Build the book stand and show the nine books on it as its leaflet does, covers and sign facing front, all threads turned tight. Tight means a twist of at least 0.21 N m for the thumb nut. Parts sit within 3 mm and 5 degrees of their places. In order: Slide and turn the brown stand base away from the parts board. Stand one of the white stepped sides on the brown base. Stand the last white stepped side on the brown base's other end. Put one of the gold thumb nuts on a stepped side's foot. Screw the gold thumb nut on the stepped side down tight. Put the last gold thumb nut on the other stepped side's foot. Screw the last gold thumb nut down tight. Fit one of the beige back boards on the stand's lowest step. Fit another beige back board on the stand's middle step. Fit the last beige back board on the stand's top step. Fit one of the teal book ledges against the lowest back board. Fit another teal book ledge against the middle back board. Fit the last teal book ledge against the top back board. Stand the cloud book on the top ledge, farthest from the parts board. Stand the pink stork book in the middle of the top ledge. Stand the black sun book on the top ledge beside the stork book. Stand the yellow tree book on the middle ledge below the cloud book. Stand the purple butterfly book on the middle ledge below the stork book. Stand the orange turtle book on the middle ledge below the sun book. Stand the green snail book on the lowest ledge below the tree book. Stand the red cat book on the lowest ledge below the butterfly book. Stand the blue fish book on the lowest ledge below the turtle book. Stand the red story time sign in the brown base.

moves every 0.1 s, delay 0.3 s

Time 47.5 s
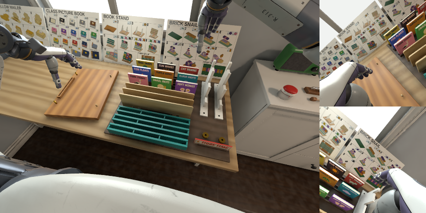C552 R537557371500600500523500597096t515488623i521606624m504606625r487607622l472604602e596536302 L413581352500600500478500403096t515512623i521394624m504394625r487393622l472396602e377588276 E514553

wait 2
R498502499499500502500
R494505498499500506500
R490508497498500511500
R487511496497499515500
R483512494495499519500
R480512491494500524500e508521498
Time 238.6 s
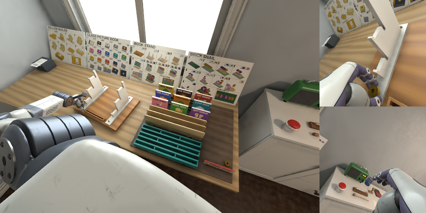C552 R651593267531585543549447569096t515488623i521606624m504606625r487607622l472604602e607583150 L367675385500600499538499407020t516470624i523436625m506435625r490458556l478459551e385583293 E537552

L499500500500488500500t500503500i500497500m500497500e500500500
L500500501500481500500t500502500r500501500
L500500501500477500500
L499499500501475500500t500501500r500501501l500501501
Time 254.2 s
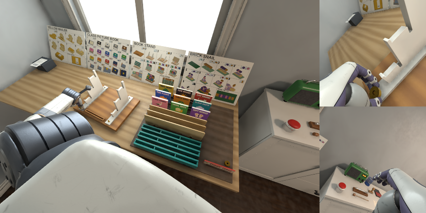C552 R651592267531585543549447569096t515488623i521606624m504606625r487607622l472604602e607583150 L366675386500600501574501433018t516473624i524442625m508440625r490458557l478458551e391595291 E537552

L499502497500521500500
L498502497500516500500
L498502498
L498502498500503500500
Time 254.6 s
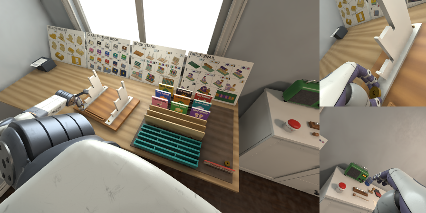C552 R651592267531585543549447569096t515488623i521606624m504606625r487607622l472604602e607583150 L366675386501600500553500415018t516473624i524442625m508440625r490458556l478458551e387589291 E537552

hold
hold
L499500500500500500500
Lt500467487i496516494r500499500
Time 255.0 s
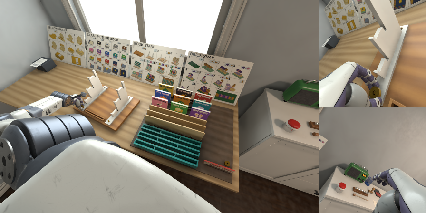C552 R651592267531585543549447569096t515488623i521606624m504606625r487607622l472604602e607583150 L366675386501600501540500408018t516473624i524442625m508440625r490458556l478458551e385585292 E537552

hold
hold
L498501498500497500500t500474492i498513495m497514494
L497502497499495500500t500489497i499505498m499506498
L497502497499493500500t500501500i500499500m501499500
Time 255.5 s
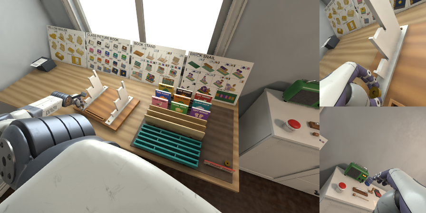C552 R651592267531585543549447569096t515488623i521606624m504606625r487607622l472604602e607583150 L366675386501600501540501408018t515474624i524442626m508440625r490457556l478458551e385585292 E537552

L497502497499493500500t501503500i499497500m501497500
Lt500505500i500496500m501496500
L498502498500498501500t500507499i500488499m500490499r500500503l500501503
Lt500502500i500488499m499490499r500502506
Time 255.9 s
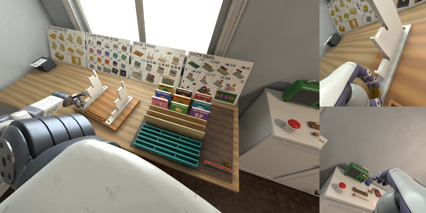C552 R651592267531585543549447569096t515488623i521606624m504606625r487607622l472604602e607583150 L366675386501600501545500411020t515475624i524440626m508439625r490457556l478458551e386587291 E537552

Lt500499500i499489499m498494500r500501503l501503504
Lt500497501i499493500m498499501r500503504l501502503
L500501501t500498500m499502500r500502504l501501503
Lt500493499i500500501r500501504l500500503
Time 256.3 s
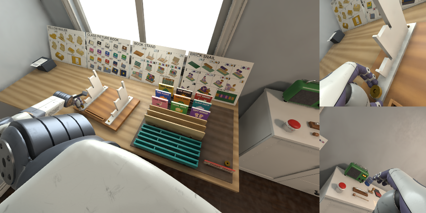C552 R651592267531585543549447569096t515488623i521606624m504606625r487607622l472604602e607583150 L366675385500600501549501413036t515481624i524431625m509429625r490458559l478459554e386588291 E537552

L501501501t501485497i500507500m499506498r500499500l500499500
L502501501t502479494i500511498m499508497r500500497l501499498
L502501502500497499500t501481495i500510498m500506498r500500497
Lt501484496i500510499m500501500r500500497l501499498
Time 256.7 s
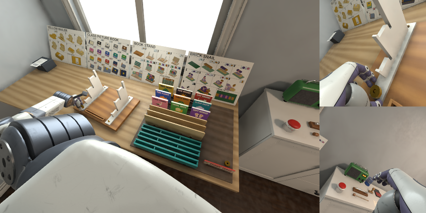C552 R651592267531585543549447569096t515488623i521606624m504606625r487607622l472604602e607583150 L366675385500600501549501413036t515477624i523424625m507429625r490460564l479461558e386588291 E537552

L501501503500498500500t501487497i500509499m500498501r500500497l500500498
Lt502490498i500507499m500497501l500500498
Lt502492498i500505499m500496501r500499497l500500498
L500501501500500500500t502494499i500504499l500499498
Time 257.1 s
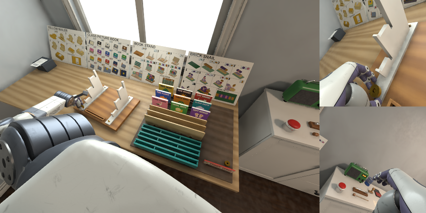C552 R651592267531585543549447569096t515488623i521606624m504606625r487607622l472604602e607583150 L366675385501600500552500414030t514475624i523424625m506436623r490460561l479460555e387589291 E537552

hold
Lr499499499l500499499
hold
hold
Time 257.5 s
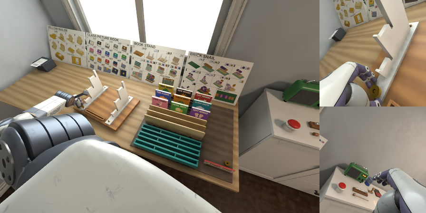C552 R651592267531585543549447569096t515488623i521606624m504606625r487607622l472604602e607583150 L366675385500600500552500415033t514476624i523425625m506431624r490459558l479459552e387589291 E537552

L501499501t501493499r500499500
L502498502500497500500t502492498i500505499r500499499
L502498502500481500500
L502498502500463500500r500499499l500500499
L501498501501452500500i500503500
L500499502501450500500t501506501i500500501m500498501r500502507l501502506e526523525
